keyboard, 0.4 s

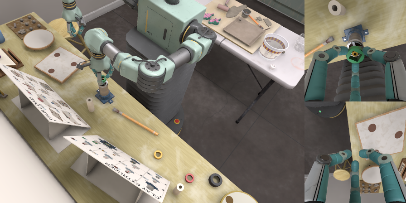R -328 795 949, 0 100 0, -98 0 -22, 20, tips 0 -18 146, 16 9 147, -16 9 147. L -159 830 679, 0 100 0, -86 0 52, 35, tips 0 26 146, 22 -13 146, -22 -12 146. Base. Camera 989, 8 83 56, 99 -10 0

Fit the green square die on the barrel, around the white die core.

L> d1 f16 x15
